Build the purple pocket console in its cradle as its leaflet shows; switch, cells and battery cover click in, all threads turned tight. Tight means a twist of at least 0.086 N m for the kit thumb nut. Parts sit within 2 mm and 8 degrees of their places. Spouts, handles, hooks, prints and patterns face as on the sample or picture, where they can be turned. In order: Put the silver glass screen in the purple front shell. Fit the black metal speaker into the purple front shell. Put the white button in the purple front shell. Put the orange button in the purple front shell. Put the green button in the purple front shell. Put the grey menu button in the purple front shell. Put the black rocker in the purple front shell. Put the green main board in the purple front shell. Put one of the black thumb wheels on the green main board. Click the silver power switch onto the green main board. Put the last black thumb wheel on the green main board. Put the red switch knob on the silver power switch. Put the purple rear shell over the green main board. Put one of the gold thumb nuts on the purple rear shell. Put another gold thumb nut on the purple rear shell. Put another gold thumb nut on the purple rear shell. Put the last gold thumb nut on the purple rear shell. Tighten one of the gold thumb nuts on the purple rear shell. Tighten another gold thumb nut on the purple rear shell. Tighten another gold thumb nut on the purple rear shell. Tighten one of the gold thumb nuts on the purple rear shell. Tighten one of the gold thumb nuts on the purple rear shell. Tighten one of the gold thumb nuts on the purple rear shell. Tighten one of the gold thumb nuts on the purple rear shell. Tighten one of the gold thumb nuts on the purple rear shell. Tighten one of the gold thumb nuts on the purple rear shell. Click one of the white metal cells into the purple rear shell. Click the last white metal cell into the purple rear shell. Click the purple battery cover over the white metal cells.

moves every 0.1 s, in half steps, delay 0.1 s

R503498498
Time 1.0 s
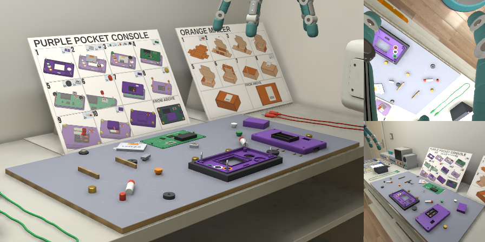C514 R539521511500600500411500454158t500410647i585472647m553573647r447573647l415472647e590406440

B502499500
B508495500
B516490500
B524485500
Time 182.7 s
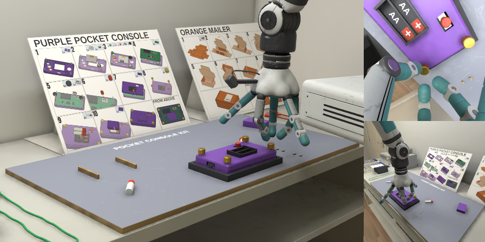C514 R552585562500600500566500575022t500481647i613464629m511516647r489515647l389464631e589434525

R502498499500398500500
R503500501500396500500
R503500501500396500500
R502498499500396500500
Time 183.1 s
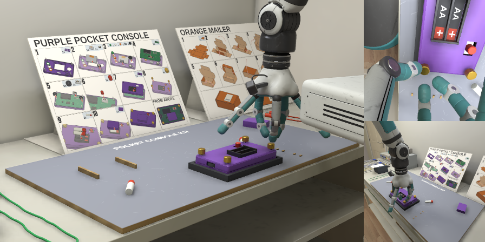C514 R552585562500600500495500600022t500481647i613464629m511516647r489515647l389464631e589434525

R502498499500396500500
R502498499500396500500
R503498501500396500500
R503498501500396500500
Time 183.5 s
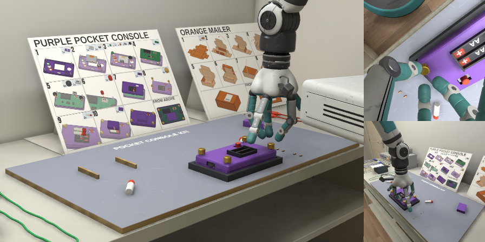C514 R552585562500600500426500567022t500481647i613464629m511516647r489515647l389464631e589434525

R503498498500396500500
R503500498500396500500
R502500499500396500500
R503498501500396500500
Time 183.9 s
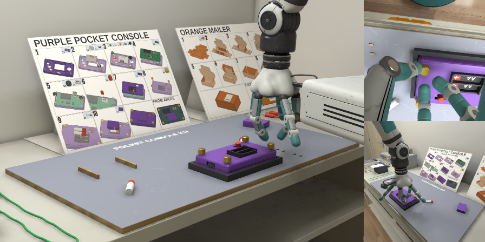C514 R552585562500600500400500495022t500481647i613464629m511516647r489515647l389464631e589434525

R503498501500396500500
R503498501501396502500
R502498499501396502500
R503498498500396500500
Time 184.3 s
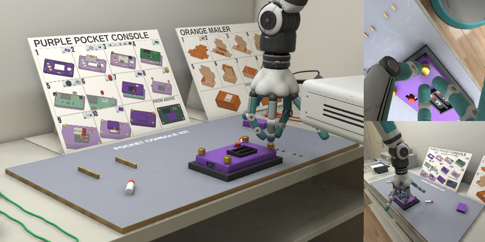C514 R552585562500600500426500433022t500481647i613464629m511516647r489515647l389464631e589434525

R502498499500396500500
R503498501500396500500
R503498501500398500500
R503500498500406500500
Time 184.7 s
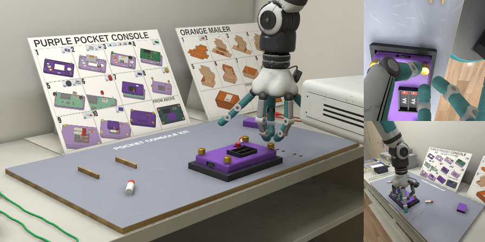C514 R552585562500600500504500400022t500481647i613464629m511516647r489515647l389464631e589434525

R502500499501420502500
R502504499501446502500
R504506500500472500500
R504506500500488500500
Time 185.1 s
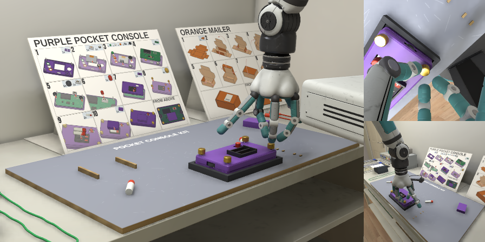C514 R552586562500600500552500415022t500481647i613464629m511516647r489515647l389464631e589435525

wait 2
R502498499
hold
R502506499
R502516499
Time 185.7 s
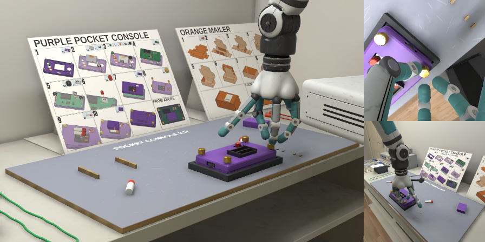C514 R552586562500600500555500416022t500481647i613464629m511516647r489515647l389464631e588435526

R502518499
R503514501
R503508501
hold
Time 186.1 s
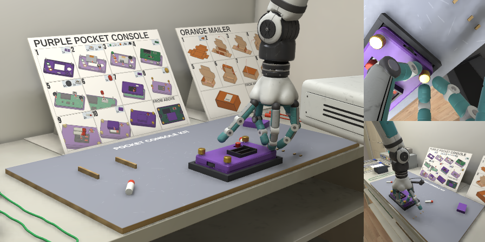C514 R552589562500600500555500416022t500481647i613464629m511516647r489515647l389464631e585437529

hold
R502498499500502500500t500502500m499498500r501498500
R502498499500504500500t500505500m497496500r503495500
R502498499500510500500t500505500m497496500
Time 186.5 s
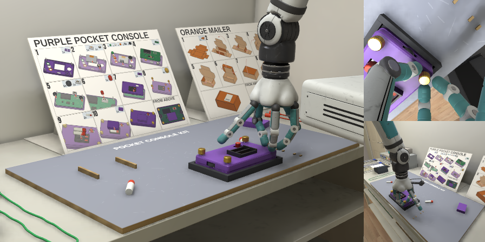C514 R552590562500600500554500416020t500482647i613464629m511515647r489515647l389464631e585437529

R502498499500522500500t500505500m497495500r504495500
R503498501500554500500t500505500m497495500r504495499
R503498501500586500500t500502499m499498499r502498499
R502500499500600500500t500504497i497501503m497498497r502496497l501500501
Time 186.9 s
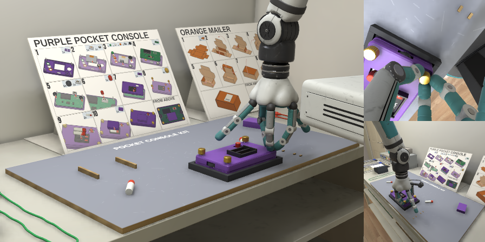C514 R552590562500600500535500406012t500486648i613464629m509512648r492511648l389464631e585437529

R502500499500602500500i495501504l503501502
R504498500500602500500l503501503
R504498500500602500500i496501503r501497498l503501502
R502498499500602500500t500503498i495502504l505502504
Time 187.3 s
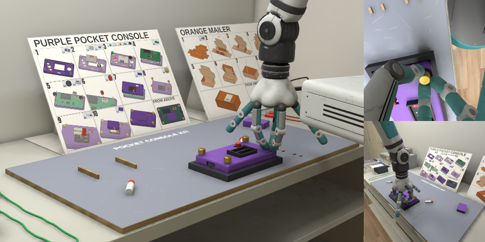C514 R552590562500600500452500412012t500486647i608465633m509512647r492511647l391465633e585437529

R502498499500604500500i495502504l504501503
R502498499500604500500i495502504l505502503
R502498499500602500500
R502498499500602500500
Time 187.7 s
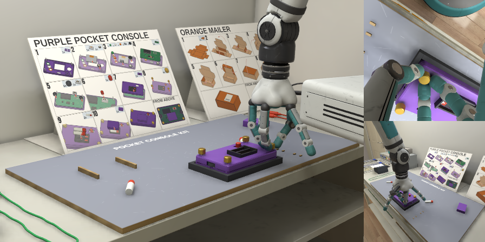C514 R552590562500600500404500470012t500486646i603467637m508512646r492511647l397467637e585437529

R502498499500602500500
R503496501500602500500
R503496501500604500500
R502498499501604502500
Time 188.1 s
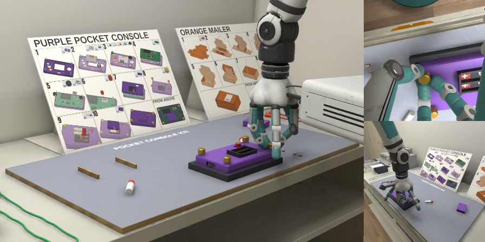C514 R552590562500600500411500545012t500486646i602467638m508512646r492511647l398467637e585437529

R502498499501602502500
R503498498500602500500m499498499l500500501
R503498501500602500500
R503498501500602500500
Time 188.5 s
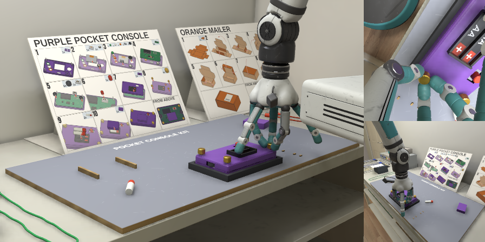C514 R552590562500600500467500595012t500486646i602467638m508512646r492511647l398467637e585437529

R502496499500604500500
R503496498500604500500
R502498499501602502500
R503498501501602502500
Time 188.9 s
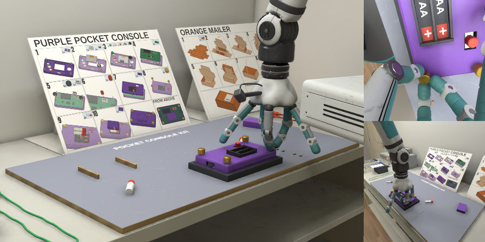C514 R552590562501600500543500590012t500486646i602467638m509512646r492511647l398467638e585437529

R503498501500602500500
R502498499500602500500
R503498498500604500500
R503496498501604502500
